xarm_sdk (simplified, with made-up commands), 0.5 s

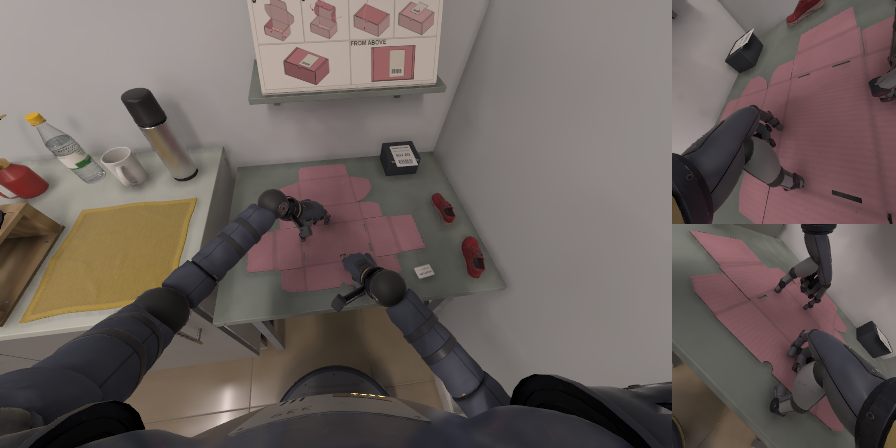R 413 -64 -2, 7 2 -100, 93 35 7, 29, tips 15 16 107, 16 78 107, 6 43 74, -10 40 66, -21 39 59. L 579 36 16, 1 0 -100, -63 78 -1, 56, tips 14 4 124, 14 -91 125, 6 -44 73, -10 -41 64, -21 -39 58. Base. Head -3 54. Camera 116 -4 672, 59 -3 -81, -5 -100 0
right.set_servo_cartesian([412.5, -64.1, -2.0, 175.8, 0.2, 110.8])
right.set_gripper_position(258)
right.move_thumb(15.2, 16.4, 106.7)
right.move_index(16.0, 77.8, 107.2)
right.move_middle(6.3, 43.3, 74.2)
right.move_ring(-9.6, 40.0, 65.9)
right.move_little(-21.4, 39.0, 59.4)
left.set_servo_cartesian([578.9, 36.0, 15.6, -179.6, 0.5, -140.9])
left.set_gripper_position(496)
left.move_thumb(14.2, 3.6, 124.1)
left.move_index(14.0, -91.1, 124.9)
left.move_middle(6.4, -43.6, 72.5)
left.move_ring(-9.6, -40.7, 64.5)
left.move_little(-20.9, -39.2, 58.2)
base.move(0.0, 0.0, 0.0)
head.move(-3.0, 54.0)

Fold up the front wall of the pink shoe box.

right.set_servo_cartesian([425.4, -62.5, -6.0, 175.9, 0.1, 110.8])
right.set_gripper_position(261)
right.move_thumb(16.6, 15.4, 106.7)
right.move_index(16.1, 78.3, 107.7)
right.move_middle(6.3, 43.3, 74.3)
right.move_ring(-9.6, 40.0, 66.0)
right.move_little(-21.1, 39.1, 59.7)
left.set_servo_cartesian([575.1, 40.3, -8.4, -180.0, 0.0, -141.0])
left.set_gripper_position(363)
left.move_thumb(14.6, -1.4, 125.0)
left.move_index(14.7, -91.8, 125.5)
left.move_middle(6.4, -43.7, 72.6)
left.move_ring(-9.7, -40.7, 64.6)
left.move_little(-21.4, -39.1, 57.4)
base.move(0.1, 0.0, 0.0)
head.move(-3.1, 54.1)
